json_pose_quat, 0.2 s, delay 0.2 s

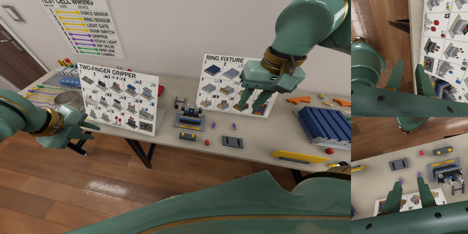R 308 -293 295, 0 0 -100, 43 90 0, 31. L 400 213 192, 29 -24 -93, 67 -64 37, 25. Base. Camera 126 -18 553, 59 -15 -80, -25 -97 0
{"right": {"position": [0.308, -0.293, 0.295], "rotation": [0.001, 0.221, 0.975, 0.000], "gripper": 0.031}, "left": {"position": [0.400, 0.213, 0.192], "rotation": [0.169, 0.903, 0.386, 0.087], "gripper": 0.025}, "base": [0.000, 0.000, 0.000]}

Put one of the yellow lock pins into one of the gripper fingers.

{"right": {"position": [0.307, -0.293, 0.295]}, "left": {"position": [0.399, 0.213, 0.192]}, "base": [-0.044, -0.076, -0.001]}
